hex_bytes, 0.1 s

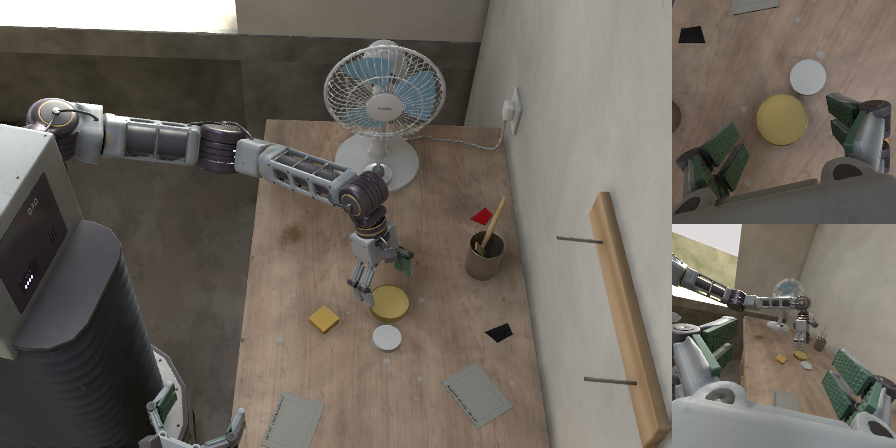R -180 1152 553, 36 7 93, 93 -1 -36, 112. L 133 1347 917, 23 93 -27, -73 -1 -68, 105. Camera 1424, 2 78 63, 100 -2 0

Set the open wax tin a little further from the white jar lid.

8008008008008008000028137D98218008008000FC
